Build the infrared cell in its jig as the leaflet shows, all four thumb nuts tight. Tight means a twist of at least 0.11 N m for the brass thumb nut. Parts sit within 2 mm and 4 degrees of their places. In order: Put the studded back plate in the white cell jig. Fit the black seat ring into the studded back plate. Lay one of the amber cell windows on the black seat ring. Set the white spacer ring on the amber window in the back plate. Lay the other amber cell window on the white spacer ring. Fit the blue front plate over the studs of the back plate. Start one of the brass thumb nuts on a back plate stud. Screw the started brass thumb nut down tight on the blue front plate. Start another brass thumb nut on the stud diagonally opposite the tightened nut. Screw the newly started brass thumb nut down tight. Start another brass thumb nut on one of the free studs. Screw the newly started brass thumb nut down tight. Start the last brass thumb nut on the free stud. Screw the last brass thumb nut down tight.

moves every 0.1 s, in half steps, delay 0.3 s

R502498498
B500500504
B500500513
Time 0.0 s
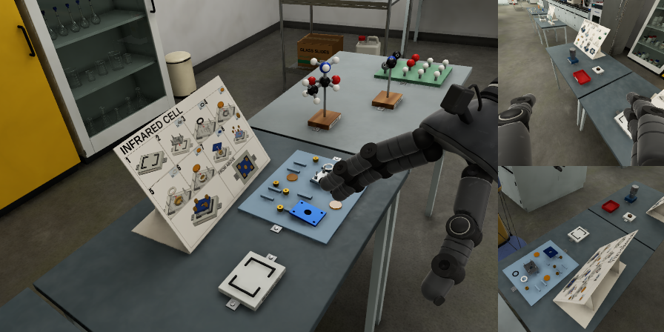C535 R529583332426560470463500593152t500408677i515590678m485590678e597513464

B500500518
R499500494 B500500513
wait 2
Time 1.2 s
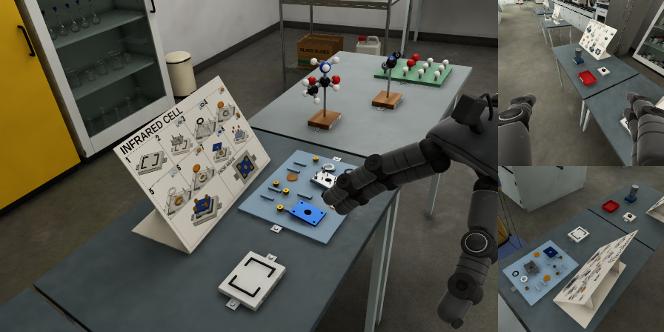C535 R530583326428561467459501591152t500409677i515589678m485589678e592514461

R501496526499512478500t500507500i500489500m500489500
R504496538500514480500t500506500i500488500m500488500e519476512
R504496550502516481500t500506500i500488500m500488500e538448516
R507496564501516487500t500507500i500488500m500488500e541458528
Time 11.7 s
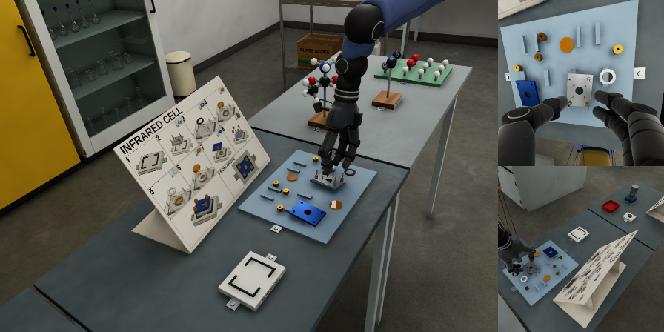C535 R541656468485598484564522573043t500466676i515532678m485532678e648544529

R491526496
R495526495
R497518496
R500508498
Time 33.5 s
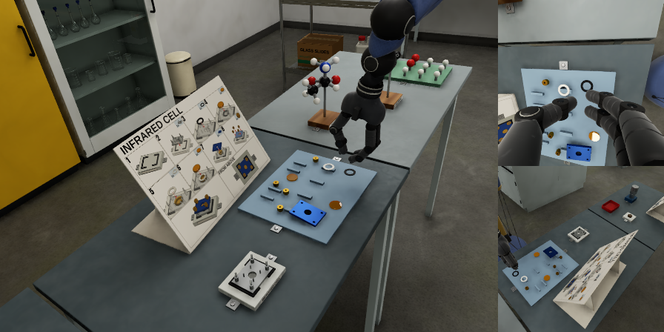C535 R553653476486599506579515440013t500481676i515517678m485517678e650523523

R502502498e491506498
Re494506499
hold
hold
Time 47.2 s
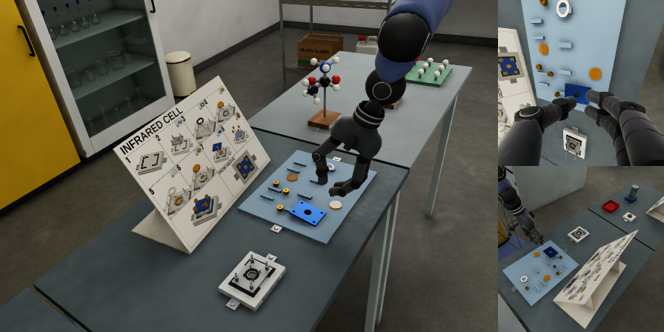C535 R534648438468594506578530446014t500481677i515517678m485517678e626519506

R499516496
R502504498
R502498498502500500500
hold
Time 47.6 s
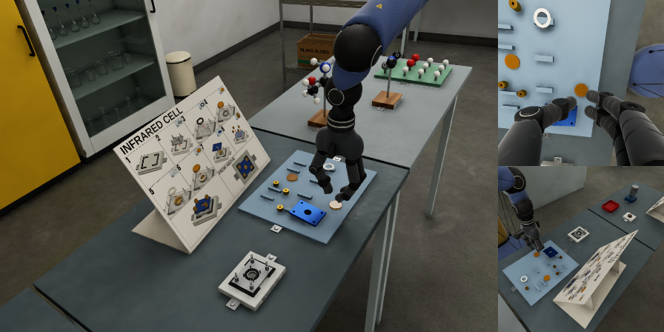C535 R537657441500600500584500445014t500481677i515517678m485517678e617524501

hold
hold
hold
hold
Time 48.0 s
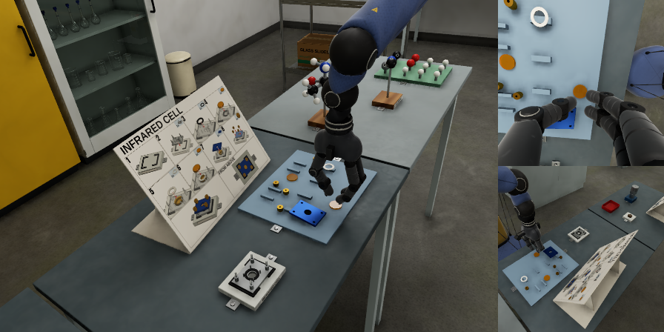C535 R537658441500600500584500445014t500481677i515517678m485517678e616523500

R502500500
R502506502
R505514505
R505522505
R505528503
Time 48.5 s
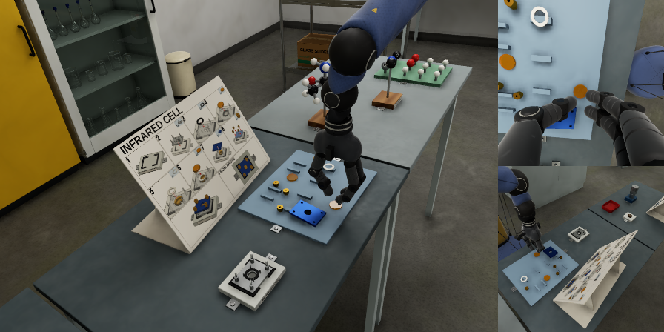C535 R537658441500600500584500445014t500481677i515517678m485517678e616524500

R502528502
R500518500
R500508498
hold
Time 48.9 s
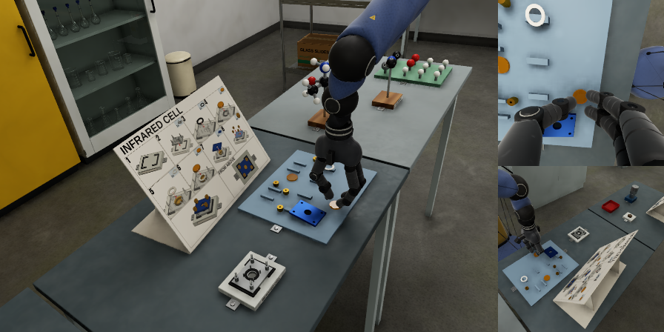C535 R538663443500600500584500445014t500481677i515517678m485517678e616527501

hold
hold
Rt500504500i500497500m500496500
Rt500505500i500496500m500495500
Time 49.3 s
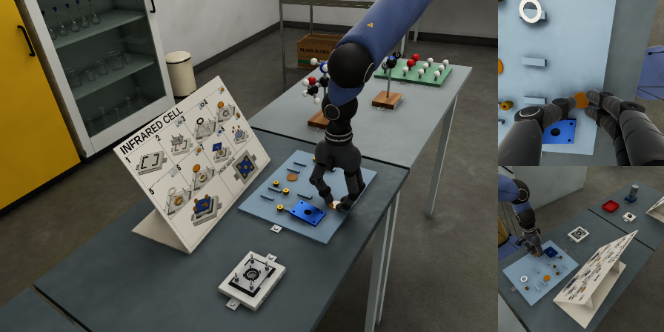C535 R538666443500600500584500445014t500481677i515517678m485517678e615529502

Rt500505500i500496500m500495500
Rt500506500i500501500m500500499
R502500498t500505500m500500499
Rt500501499i500498499m500497499
Rt500503498i500495499m500493499
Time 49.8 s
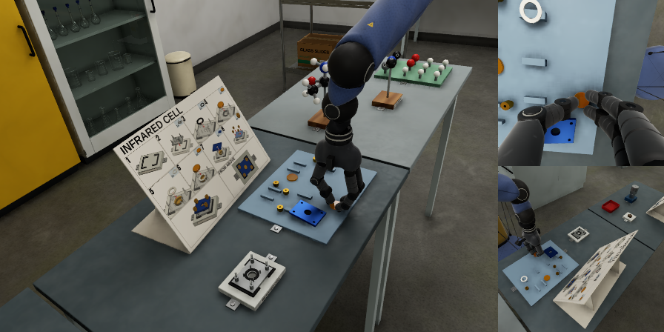C535 R538665443500600500584500445007t500486677i515516678m485515679e615529502

Ri500494498m500493498
Rt500504498
R502498498
R502492498
R502480498
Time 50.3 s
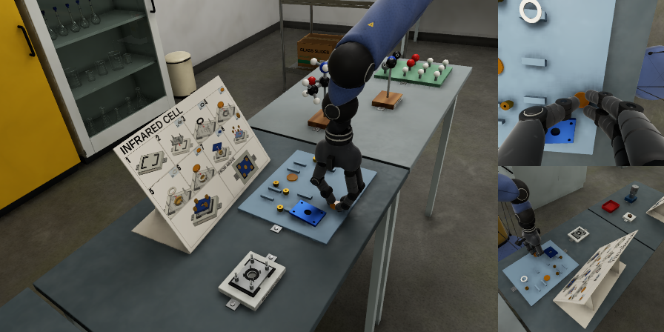C535 R538666443500600500584500445007t500486676i515516678m485515679e615529502

R501468496e505482497
R499464496e505478495
R500464498
R502476498
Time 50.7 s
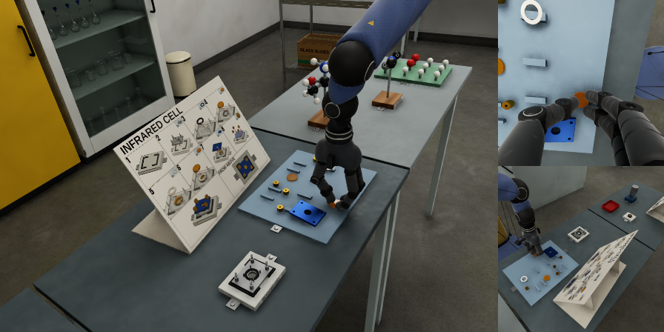C535 R538663443500600500584500445007t500485676i515515678m485514678e616526501

R502486498
hold
hold
hold
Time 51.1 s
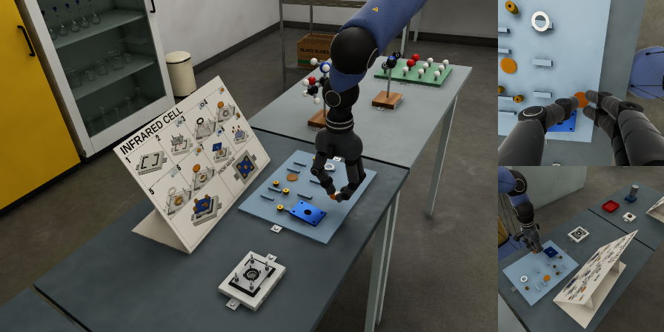C535 R538658443500600500584500445007t500485676i515515678m485514678e617523501

hold
hold
R499496496
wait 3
R499494494501500506500
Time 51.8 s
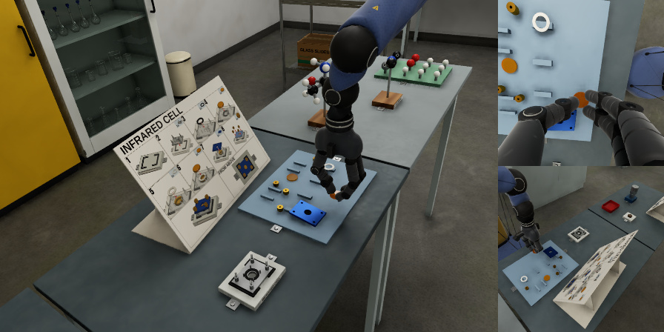C535 R538657443500600500584500445007t500485676i515515678m485514678e617523501

R494488489503500514500
R482474475506502529500
R469462460508502545500
R452456439508500556500e511490504
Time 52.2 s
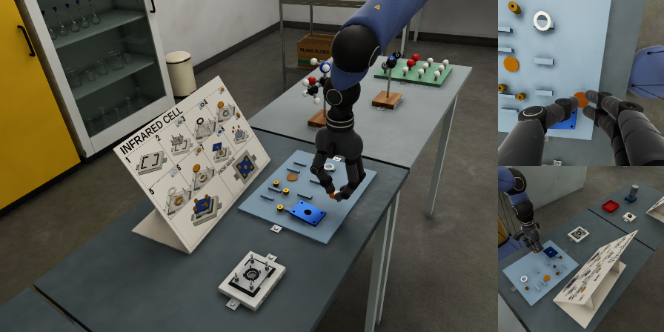C535 R537657442497600501584503445007t500485676i515515678m485514678e618523501

R437458423506500558500e492498493
R423460414502500557500e474512483
R418466411497498552500e465524481
R415478409493498536500e453530469
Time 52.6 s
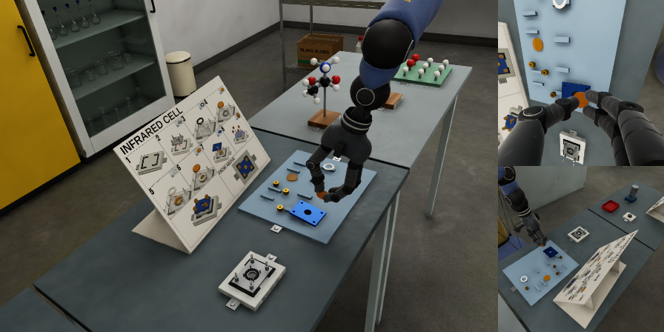C535 R528649433464593506577533446007t500485676i515515678m485514678e621520503

R416488411492498520500e442534457
R412494410492498500500e434528440
R410500411492498483500e429520425
R416510420493498467500e423518406
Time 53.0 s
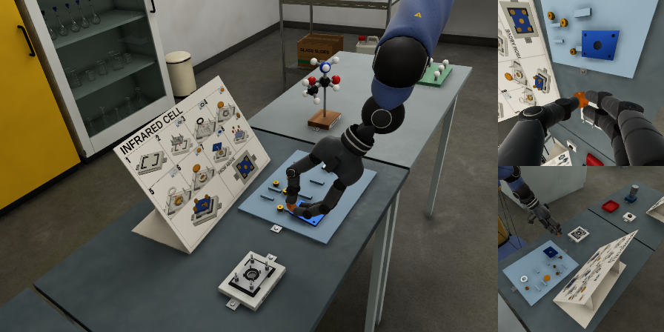C535 R510643414438578503564553445007t500485676i515515678m485514678e613522496

R426516430496500454500e420518390
R443522445499500449500e422524384
R459526460501500449500e427526374
R472526475502500451500
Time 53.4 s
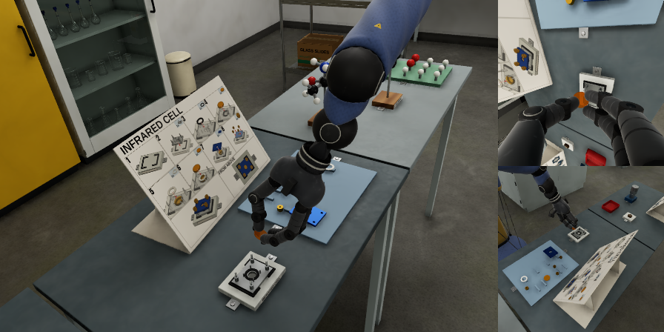C535 R490646395457590499574535443007t500485676i515515678m485514678e593527472

R485526485503502456500
R494524491504502469500
R499514494
R502504500502500498500
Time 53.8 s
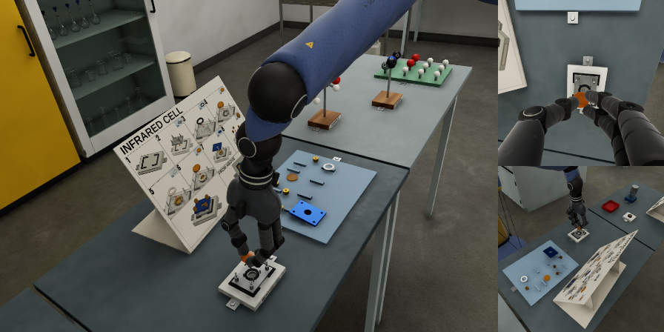C535 R484651389489599499582509443007t500485676i515515678m485514678e582531452

hold
hold
hold
hold
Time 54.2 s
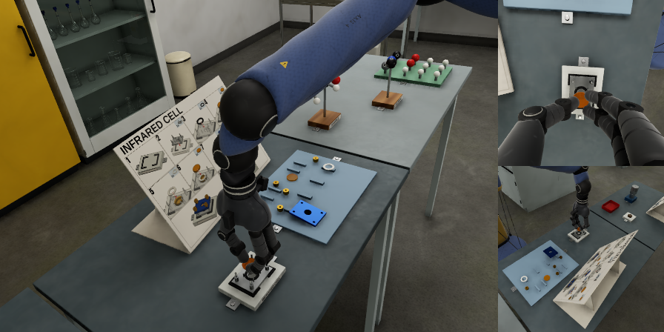C535 R484654388499600500582501443007t500485676i515515678m485514678e577535441

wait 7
R502498500
hold
hold
R504498499
hold
hold
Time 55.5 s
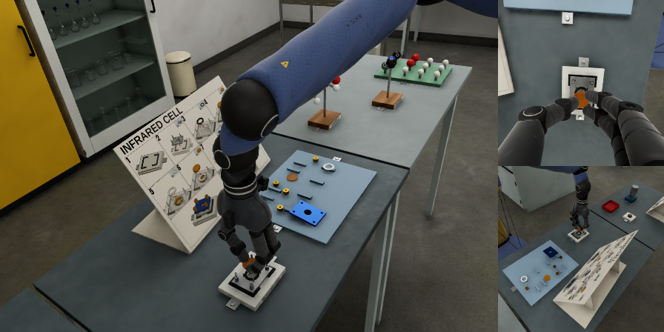C535 R484654389499600501582501443007t500485676i515515678m485514678e577535441

R502500498
R502504498500500498500
R502510498
R504516497
R504520499
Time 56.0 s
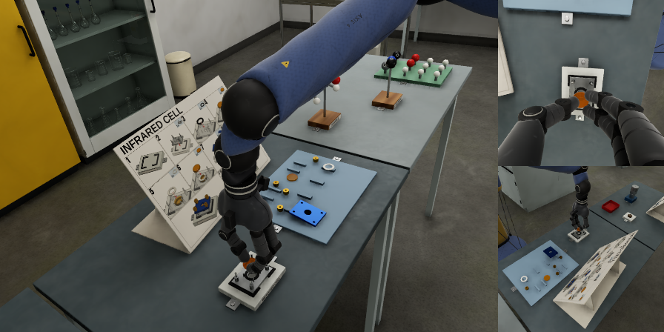C535 R484655389499600500582501443007t500485676i515515678m485514678e577535441

R502520500
R502512500
R502506498
hold
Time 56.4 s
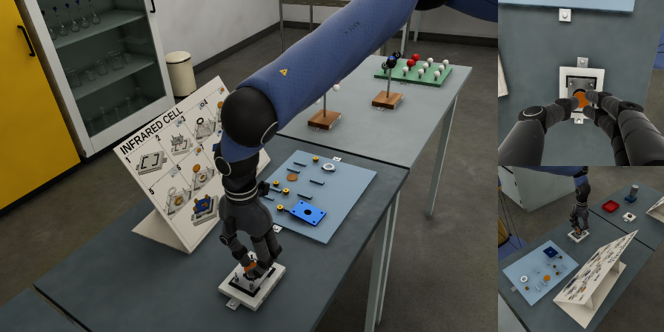C535 R484659389500600500582500443007t500485676i515515678m485514678e576538441

hold
hold
hold
hold
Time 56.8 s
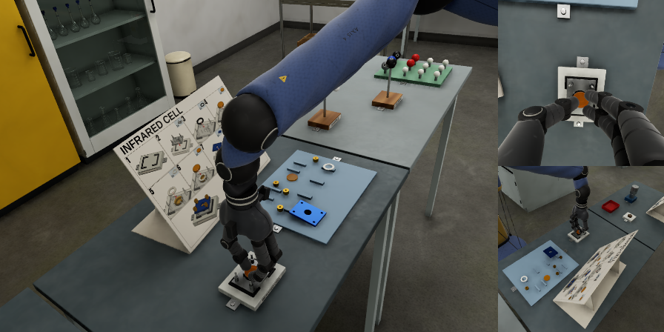C535 R484660389500600500582501443007t500485677i515515678m485514678e576539441

hold
hold
Rt500504498i500496499
Rt500501499i500499500m500499499
Rt500497500i500501500m500502500
Rt500496500i500503500m500504500
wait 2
R502494500
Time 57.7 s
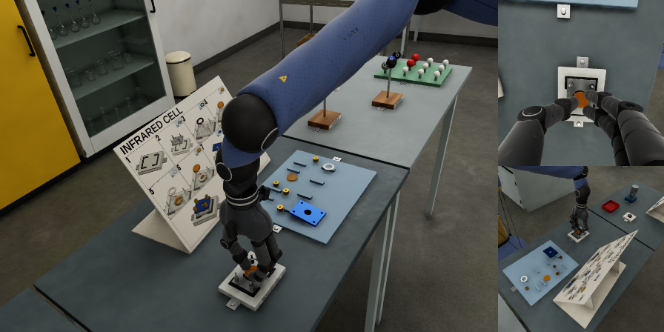C535 R484661389500600500582501443007t500485676i515515678m485514678e576539441

R502488500
R502480498
R502468498
R502466498
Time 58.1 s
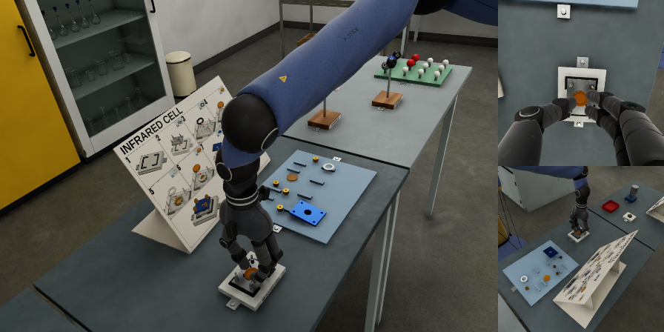C535 R484660389499600500582501443014t500481676i515518678m485518678e576539441

R502474498
R502488498
R502494500
hold
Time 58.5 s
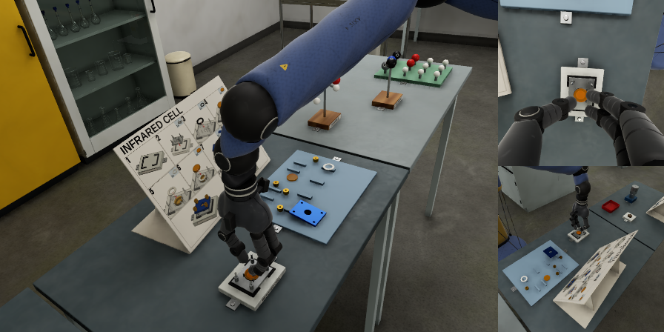C535 R484655389499600500582501443014t500481676i515518678m485518678e577535441

hold
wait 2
R502496502501496506500
R507490505501494514500
R515482515500488531500
